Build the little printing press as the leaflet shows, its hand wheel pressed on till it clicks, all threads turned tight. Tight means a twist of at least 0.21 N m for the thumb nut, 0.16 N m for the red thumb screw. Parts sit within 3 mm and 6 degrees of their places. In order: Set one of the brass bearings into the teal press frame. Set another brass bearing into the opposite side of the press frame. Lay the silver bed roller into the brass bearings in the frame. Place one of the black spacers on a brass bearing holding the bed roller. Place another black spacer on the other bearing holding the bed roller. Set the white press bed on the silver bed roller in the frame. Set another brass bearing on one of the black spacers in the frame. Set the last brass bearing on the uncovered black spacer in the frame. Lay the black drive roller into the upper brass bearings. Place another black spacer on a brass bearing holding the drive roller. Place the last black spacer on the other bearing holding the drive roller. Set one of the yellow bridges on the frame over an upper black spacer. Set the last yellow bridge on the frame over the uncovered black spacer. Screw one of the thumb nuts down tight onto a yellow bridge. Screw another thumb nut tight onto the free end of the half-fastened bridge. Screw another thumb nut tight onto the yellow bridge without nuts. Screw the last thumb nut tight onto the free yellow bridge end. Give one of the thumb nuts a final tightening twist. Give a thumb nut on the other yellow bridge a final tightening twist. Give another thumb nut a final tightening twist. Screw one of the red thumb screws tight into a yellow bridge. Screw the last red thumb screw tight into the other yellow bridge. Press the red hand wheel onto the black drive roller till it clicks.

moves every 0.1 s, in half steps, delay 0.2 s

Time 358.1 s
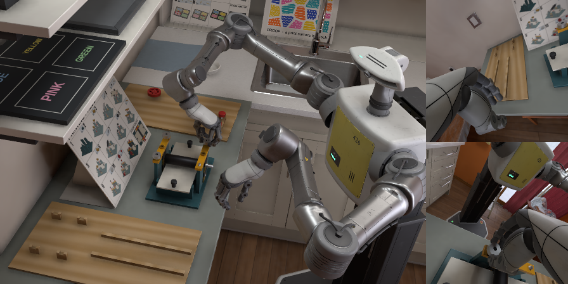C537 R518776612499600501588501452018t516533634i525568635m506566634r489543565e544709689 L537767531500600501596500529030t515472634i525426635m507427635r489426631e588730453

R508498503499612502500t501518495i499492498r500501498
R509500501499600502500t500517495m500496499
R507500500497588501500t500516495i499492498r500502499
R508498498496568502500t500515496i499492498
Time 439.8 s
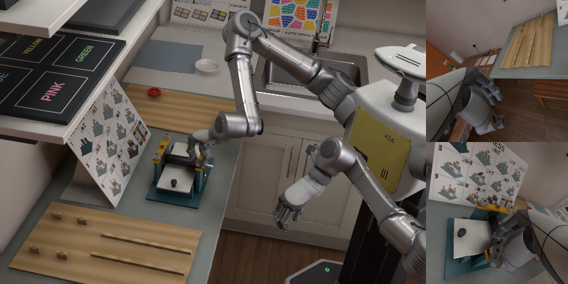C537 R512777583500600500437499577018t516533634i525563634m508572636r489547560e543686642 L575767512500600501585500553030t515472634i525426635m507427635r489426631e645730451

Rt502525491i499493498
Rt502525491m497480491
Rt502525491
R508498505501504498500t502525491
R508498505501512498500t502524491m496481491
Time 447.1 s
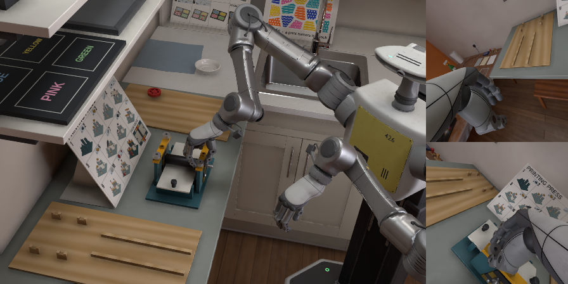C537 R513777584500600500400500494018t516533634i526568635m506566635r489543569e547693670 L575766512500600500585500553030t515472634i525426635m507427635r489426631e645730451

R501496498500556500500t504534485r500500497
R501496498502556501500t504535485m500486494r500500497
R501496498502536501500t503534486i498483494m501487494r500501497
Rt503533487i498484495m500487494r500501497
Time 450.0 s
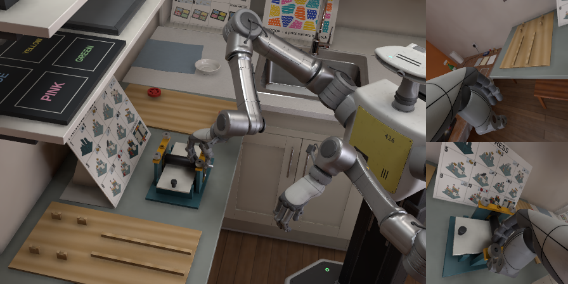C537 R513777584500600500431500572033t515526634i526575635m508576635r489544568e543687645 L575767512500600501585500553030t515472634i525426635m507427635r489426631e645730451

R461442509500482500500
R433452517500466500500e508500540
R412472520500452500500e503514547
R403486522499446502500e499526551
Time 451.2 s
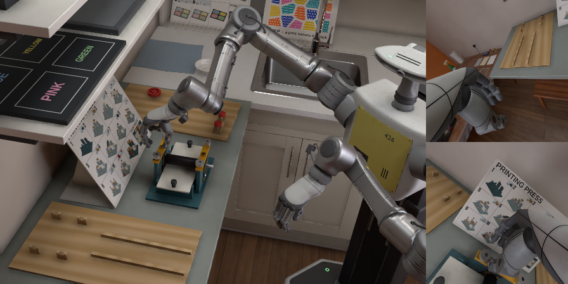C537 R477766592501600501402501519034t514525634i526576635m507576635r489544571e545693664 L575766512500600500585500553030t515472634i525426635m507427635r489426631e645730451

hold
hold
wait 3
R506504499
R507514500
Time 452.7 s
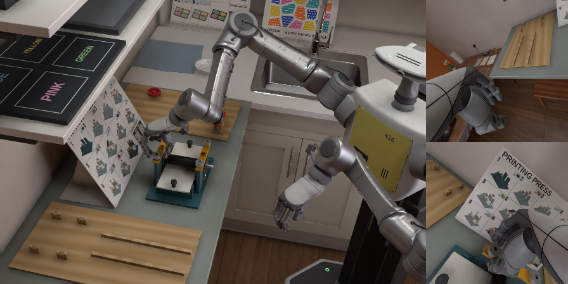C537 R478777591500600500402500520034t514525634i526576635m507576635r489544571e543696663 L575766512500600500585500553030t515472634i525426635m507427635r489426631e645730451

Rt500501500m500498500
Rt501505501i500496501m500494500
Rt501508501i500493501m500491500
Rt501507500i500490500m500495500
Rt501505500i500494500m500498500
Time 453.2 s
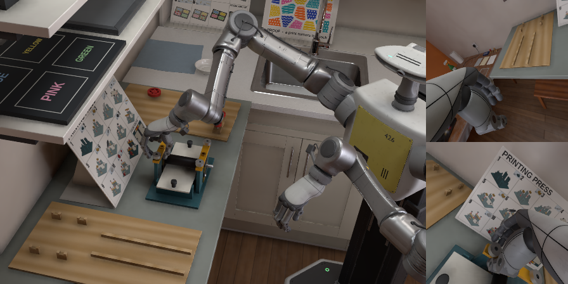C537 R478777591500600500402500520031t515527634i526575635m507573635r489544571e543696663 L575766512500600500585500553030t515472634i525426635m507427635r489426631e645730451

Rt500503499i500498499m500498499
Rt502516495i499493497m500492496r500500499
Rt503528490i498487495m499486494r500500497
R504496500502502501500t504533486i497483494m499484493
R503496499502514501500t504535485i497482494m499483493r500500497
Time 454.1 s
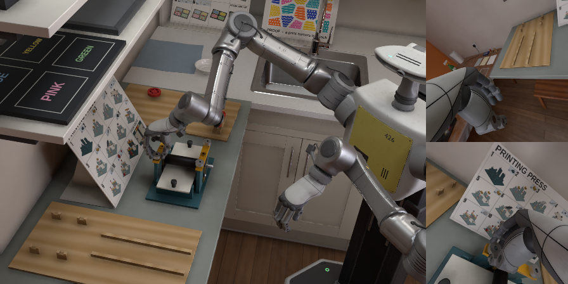C537 R478777592500600500405500533018t516534634i527568635m507568635r489544566e542696660 L575766512500600500585500553030t515472634i525426635m507427635r489426631e645730451

Rt503527490i497487496m499486494r500501497
Rt502525491i498488496
Rt502525491i497489496m500486494r500501498
R505496503500504500500t502523491
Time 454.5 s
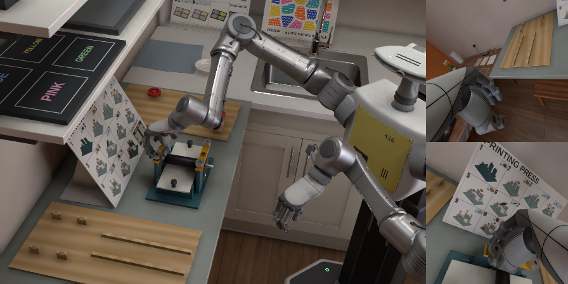C537 R478777591500600500410500544019t516534634i526567635m506569636r489545562e541695656 L575767512500600501585500553030t515472634i525426635m507427635r489426631e645730451

R504496500500514500500t502523491r500501499
R504496500500522500500t502524491i498488496r500501499
R504496500500528500500t503528490i498487496m499484493
R506496501500528500500t503530488i497486495m498482492e494496461
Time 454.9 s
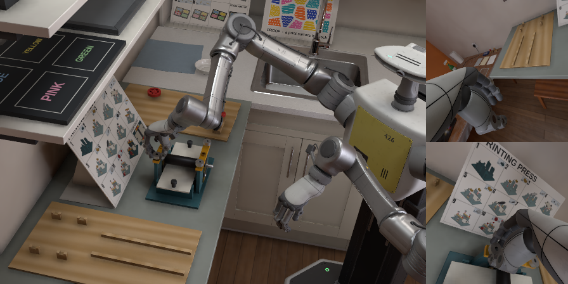C537 R478777591500600500413500549019t516534634i526567635m507569636r489546561e541695655 L575767512500600500585500553030t515472634i525426635m507427635r489426631e645730451

R506496501500518500500t503530488
Rt503529488m498480491
Rt502528489i498488496
R508498505501502498500t502528489
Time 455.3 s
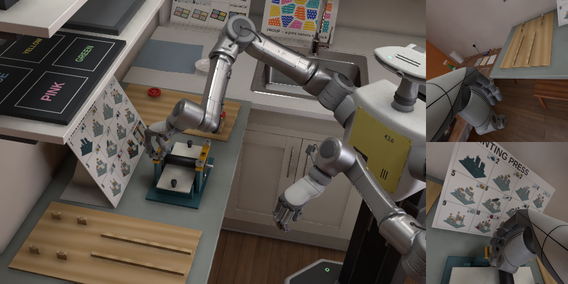C537 R478777591499600500421500561018t516535634i525566635m507571636r489546560e540694650 L575767512500600501585500553030t515472634i525426635m507427635r489426631e645730451

Rt502528489
Rt502521493i498491497m498485494
Rt500507498i499497499m499495498
Rt500499500i500501500m500501500
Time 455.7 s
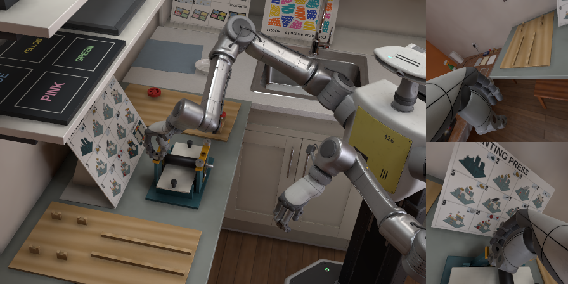C537 R478777591499600500421500561018t516535634i526566635m508571636r489546560e540694649 L575767512500600501585500553030t515472634i525426635m507427635r489426631e645730451

hold
Rt500499500
Rt500499500i499499500m500501500
Rt500497500i499501500m500502500
Rt499494500i499505499m500505499r500499503
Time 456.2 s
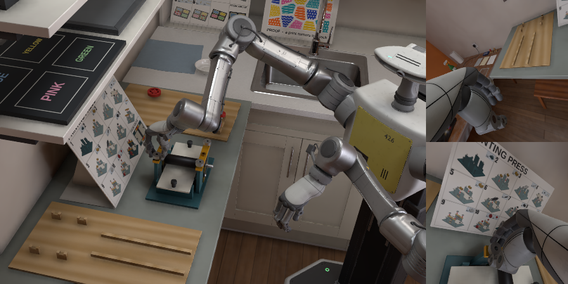C537 R478777591500600500421500562022t516533634i527569636m508573636r489546560e540694650 L575766512500600501585500553030t515472634i525426635m507427635r489426631e645730451

Ri499505499m499502499r500499506
Ri499504499m499500499r500499507
R503496499500496500500i500501500r500499506
R501496498500468500500m500499500r500499505
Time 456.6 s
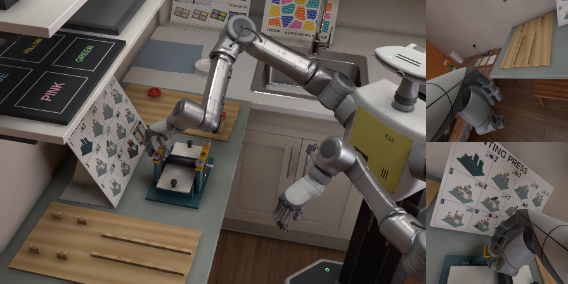C537 R478777591500600500422500562032t515527634i525574635m508577636r489545563e540694650 L575766512500600501585500553030t515472634i525426635m507427635r489426631e645730451

R499494497500440500500m500499500r500499503
R502494501500426500500r500499502
R503496502499424502500e517510567
R503498502497422501500
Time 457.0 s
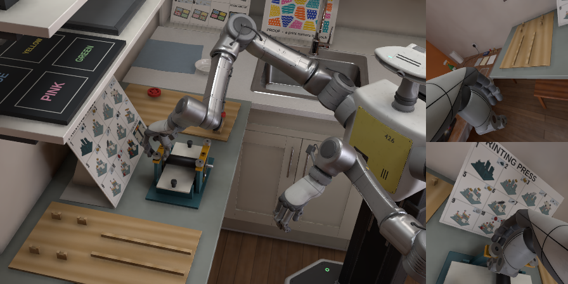C537 R478777591500600501410500543033t515527634i525575635m507575635r489544570e541695655 L575767512500600501585500553030t515472634i525426635m507427635r489426631e645730451

R504498500498428499500t500501500m500498500
R503498502497454501500t501505500i500496500m500495500
Rt501508500i500493500m500495500
Rt501504500i500491500m500495500
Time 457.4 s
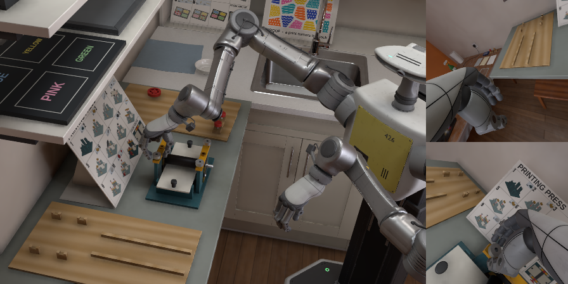C537 R478776591500600501401500489032t515527634i525575635m507574635r489543571e545698669 L575766512500600501585500553030t515472634i525426635m507427635r489426631e645730451

R504496498500500500500t500500501i500496500m500499500
Rt500501500i500501500
Rt501514496i499496498m500493497r500500499
Rt503527490i498488496m499486494r500500497
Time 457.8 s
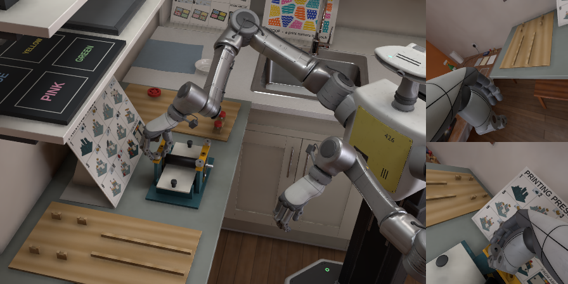C537 R478776591500600500402500482022t515531635i526568635m507570636r489543571e546698671 L575767512500600501585500553030t515472634i525426635m507427635r489426631e645730451

R503498499500504500500t504535485i498483494m499482492
R503496499500520500500t503533486m499482492r500500497
R503496499500536500500t503533486m499481492r500500497e490490468
R503496499500544500500t503533486r500500497
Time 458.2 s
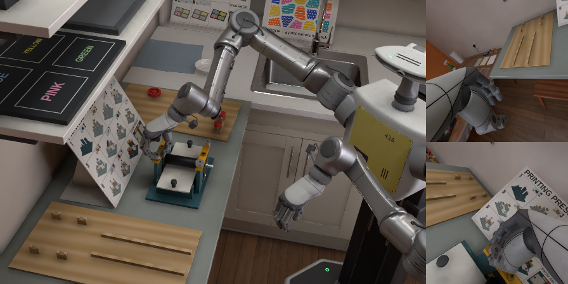C537 R478777591500600500401500485018t516534634i526566634m507570635r489543568e546698671 L575766512500600500585500553030t515472634i525426635m507427635r489426631e645730451

R503496499502544501500t503534485r500500497
R504496498502528501500t503532486i496486495m500484493r500501497
R503496499500512500500t503531487i496488496r500501497
Rt503529488m499484493
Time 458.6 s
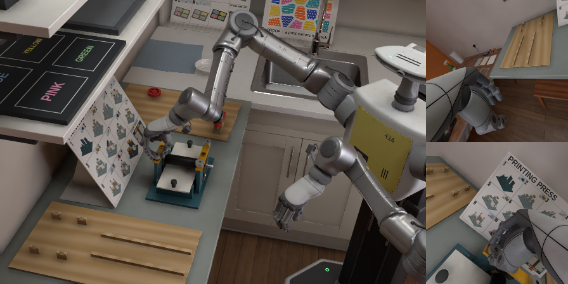C537 R478777591500600500401500514017t516534634i527565634m506569635r489543564e544697665 L575767512500600500585500553030t515472634i525426635m507427635r489426631e645730451

Rt503528489i496488496m499485494r500501498
Rt503532487i496486495m499483493
R504498500502508501500t505539481i496482493m500479490r500502499
R504498500500516500500t505540480i496482492
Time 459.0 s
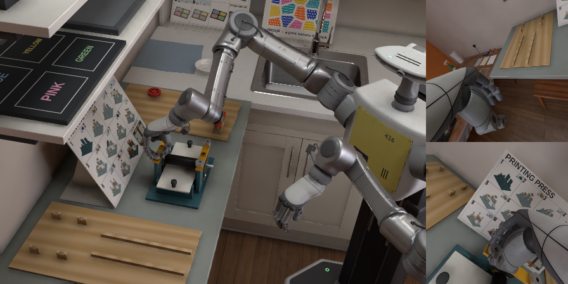C537 R478776591500600500401500516017t516534634i527566635m506569635r489545561e543697664 L575766512500600500585500553030t515472634i525426635m507427635r489426631e645730451

R503498499500526500500t504539480
R503498499500534500500t504539481e489492458
R503496499500526500500t505539481i495483493
Rt505538481
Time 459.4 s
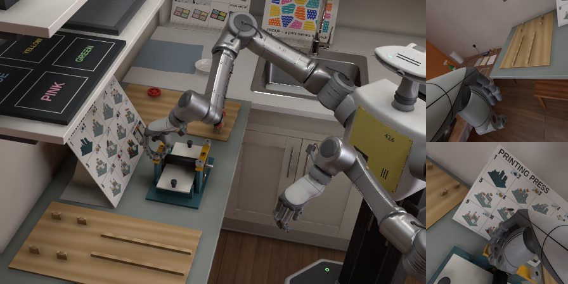C537 R478777591500600500404500529017t516534634i527565635m509569635r489547561e543696661 L575766512500600500585500553030t515472634i525426635m507427635r489426631e645730451

Rt505538482m497479490
Rt504537482i495484493
Rt505537483m497480490
Rt504536483
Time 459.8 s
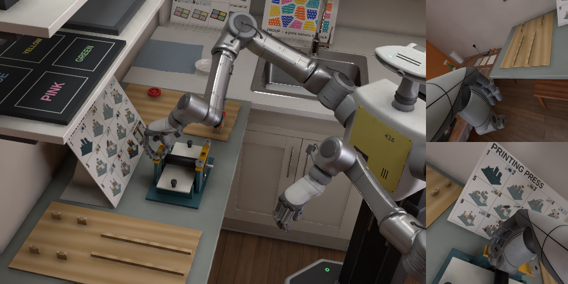C537 R478776591500600500406500535017t516534634i527565635m508569635r489547561e542695658 L575767512500600501585500553030t515472634i525426635m507427635r489426631e645730451

Rt502519493i498492497m500489496
Rt500499500i501500500m501500500
Rm501501500
Ri500501500
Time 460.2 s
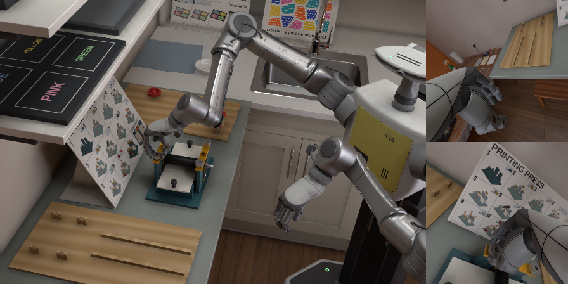C537 R478776591500600500406500535018t516534634i527566635m507570635r489547561e542695658 L575767512500600501585500553030t515472634i525426635m507427635r489426631e645730451

R504498500t500500499i499501500m501500500
Ri499501500m501501500
Rt499496500i499505500m500505500
Rt499492500i499509500m499508499r500498505
Rt499494501i499509500m499505500r500499506
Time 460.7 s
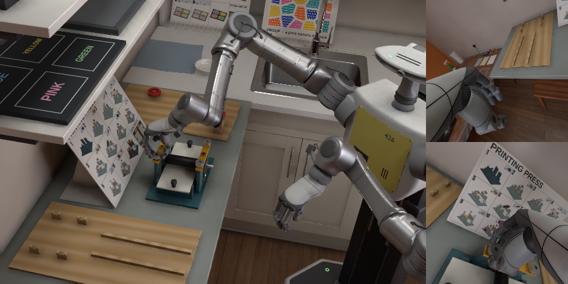C537 R478776591500600500407500536023t515531633i528569635m508572636r489547561e542695658 L575766512500600501585500553030t515472634i525426635m507427635r489426631e645730451

Ri499503500m499501500r500499506
Rt500500501m500498500r500499505
Rt500501500m500498500r500498504
Rr500499503
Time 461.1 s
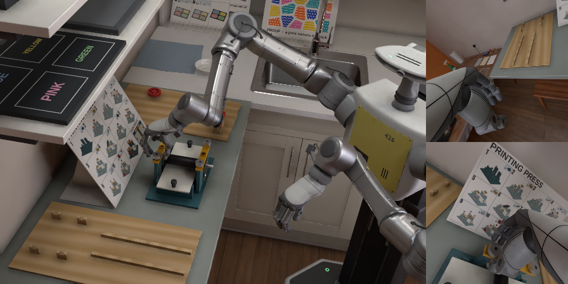C537 R478776591500600500407500536037t514525634i526577635m507578635r489545567e542695658 L575766512500600500585500553030t515472634i525426635m507427635r489426631e645730451

hold
hold
R503480499
R508464498500498500500
R529448495500486500500
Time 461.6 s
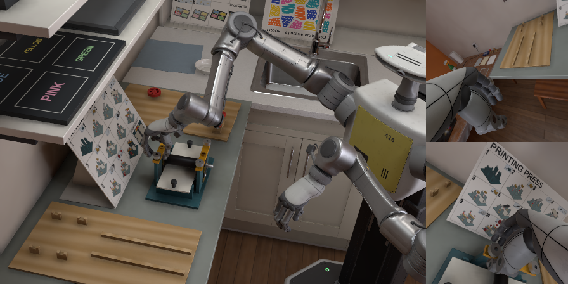C537 R478776591500600500407500536034t514526634i526576635m507576635r490543571e542695658 L575766512500600501585500553030t515472634i525426635m507427635r489426631e645730451

R554444489502470501500
R575456486502450501500
R588476484500434500500e531498564
R591490484499428497500e531504564
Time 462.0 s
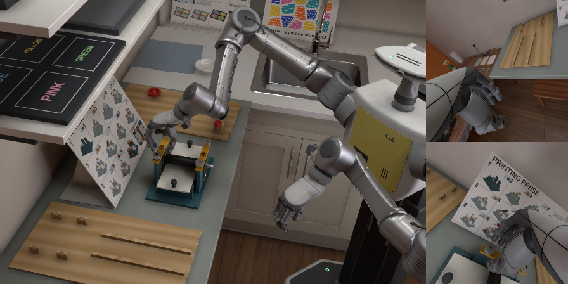C537 R483767590499600500403499526034t514526634i526576635m507576635r490544571e545692663 L575767512500600501585500553030t515472634i525426635m507427635r489426631e645730451

R589496483499430497500
R581500485499438497500
R571506485498450499500
R550510489498468499500
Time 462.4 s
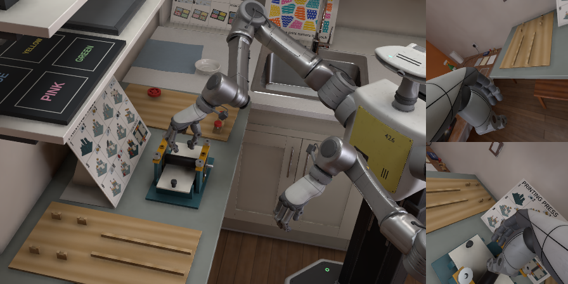C537 R502764586499600501403499476034t514526634i526576635m507576635r490544571e552693677 L575766512500600501585500553030t515472634i525426635m507427635r489426631e645730451

R529514495499486497500
R514510497
R506504499500498500500
R503498499500498500500
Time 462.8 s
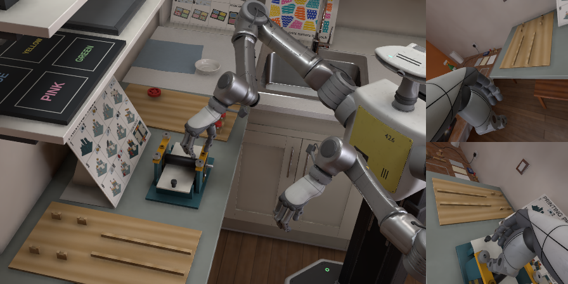C537 R512766584499600500412499453034t514526634i526576635m507576635r490544571e554695682 L575766512500600501585500553030t515472634i525426635m507427635r489426631e645730451

hold
hold
R506504499
R506514499
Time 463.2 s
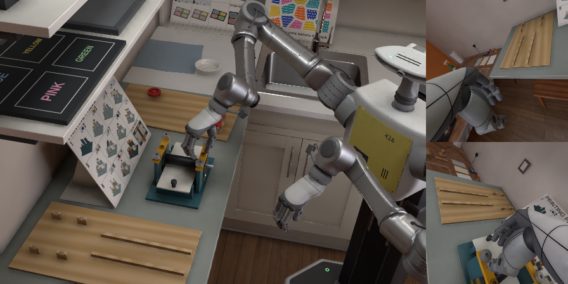C537 R513767584500600500412500452034t514526634i526576635m507576635r490544571e554695683 L575767512500600501585500553030t515472634i525426635m507427635r489426631e645730451

R504526500
R504532500
R504530500
R504526500e491502487
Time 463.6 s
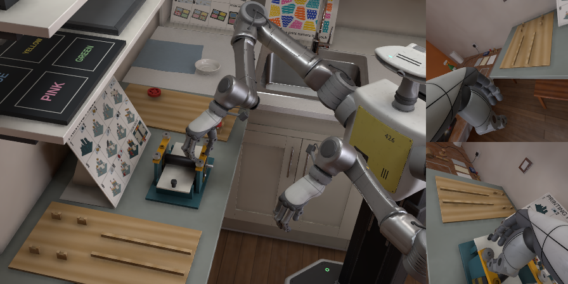C537 R513770584500600500412500452034t514526634i526576635m507576635r490544571e553697682 L575766512500600501585500553030t515472634i525426635m507427635r489426631e645730451

R503516499
R503506499t500502500m500498500
R503502499t501505500i500496501m500494500
Rt501508500i500493501m500491500
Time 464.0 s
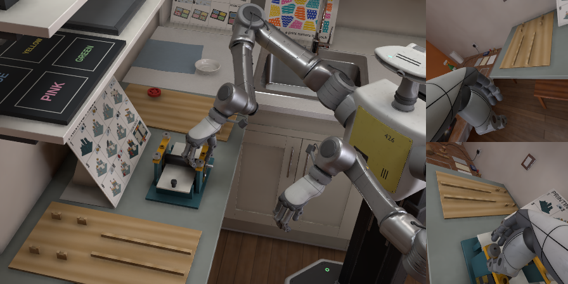C537 R513776584500600500412500452034t514526634i526576635m507576635r490544571e552698681 L575767512500600500585500553030t515472634i525426635m507427635r489426631e645730451

Rt502510500i500490500m500490500
Rt501504500i500493500m500497500
R504498500t500501499i499498499m500498499
Rt502518494i498491497m499490495r500500499
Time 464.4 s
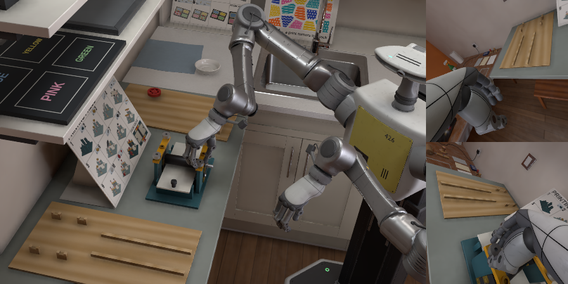C537 R513777584500600500412500452023t515531634i526571636m507570636r490544571e551698681 L575766512500600500585500553030t515472634i525426635m507427635r489426631e645730451

Rt504533487i497483494m499483492r500500497
R504498500500504500500t504536485i497481493m499481491
R503496499500524500500t504533486i497482493m499482492r500500497
R503496499500544500500t504537483i496480492m499480491r500500497
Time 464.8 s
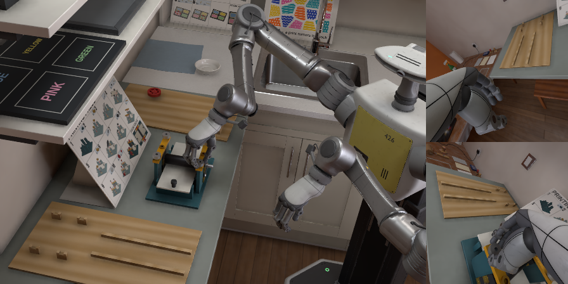C537 R513777584500600500412500452018t516534634i526568636m507568635r490544569e551698681 L575767512500600501585500553030t515472634i525426635m507427635r489426631e645730451

R504496498500552500500t505541480i496478491m499479490r500500497
R504496498502554501500t505542478i496477491m499478489r500500497
R504496498502550501500t505541479i496478491m498479489r500501497
R505496496500542500500t505540481i495480492m495479490r500501497e485480448
